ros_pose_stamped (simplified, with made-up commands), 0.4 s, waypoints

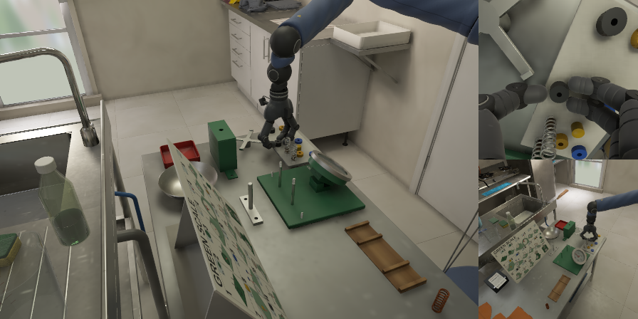R 706 -543 14, -1 0 -100, -94 -34 1, 24, tips 0 -25 158, 15 22 160, -15 22 160. Base. Camera 1149 415 650, -25 -79 -55, -95 32 -3
pose: {position: {x: 0.7062, y: -0.5432, z: 0.0136}, orientation: {x: 0.818, y: -0.575, z: -0.005, w: 0.002}}
gripper: {position: 0.0244}
thumb: {thumb_x: 0.0000, thumb_y: -0.0251, thumb_z: 0.1583}
index: {index_x: 0.0152, index_y: 0.0218, index_z: 0.1601}
middle: {middle_x: -0.0152, middle_y: 0.0219, middle_z: 0.1600}
base: {forward: 0.0000, left: 0.0000, turn_left: 0.000}

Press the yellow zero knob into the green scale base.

pose: {position: {x: 0.6854, y: -0.5241, z: 0.0612}, orientation: {x: 0.690, y: -0.724, z: -0.002, w: 0.001}}
gripper: {position: 0.0236}
thumb: {thumb_x: 0.0000, thumb_y: -0.0238, thumb_z: 0.1583}
index: {index_x: 0.0152, index_y: 0.0224, index_z: 0.1601}
middle: {middle_x: -0.0152, middle_y: 0.0225, middle_z: 0.1599}
base: {forward: 0.0001, left: 0.0000, turn_left: 0.000}
